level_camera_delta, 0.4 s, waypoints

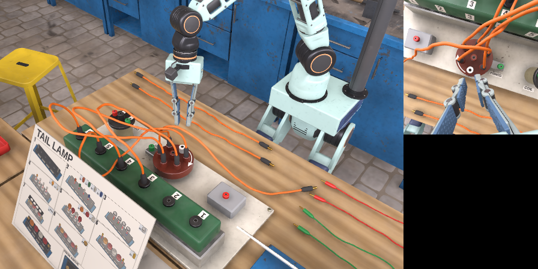R -37 735 861, -3 98 -20, -99 0 15, 21. Base. Camera 905, 2 68 73, 100 -2 0

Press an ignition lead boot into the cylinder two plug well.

R589519455530541490500 B500500500
